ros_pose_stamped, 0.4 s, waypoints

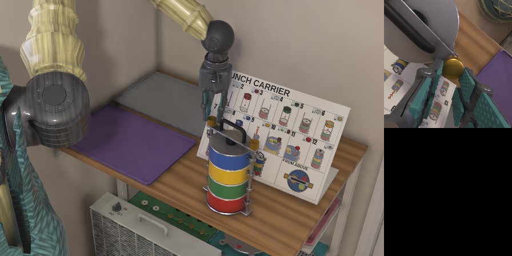R 328 -631 1131, 1 -1 -100, 45 89 0, 25. Base. Camera -882 -269 1985, 79 -20 -59, -23 -97 2
pose: {position: {x: 0.3280, y: -0.6308, z: 1.1310}, orientation: {x: 0.231, y: 0.973, z: -0.002, w: 0.004}}
gripper: {position: 0.0246}
base: {forward: 0.0000, left: 0.0000, turn_left: 0.000}

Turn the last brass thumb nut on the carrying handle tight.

pose: {position: {x: 0.3286, y: -0.6211, z: 1.1295}, orientation: {x: 0.002, y: 1.000, z: -0.003, w: 0.002}}
gripper: {position: 0.0396}
base: {forward: 0.0001, left: 0.0000, turn_left: 0.000}
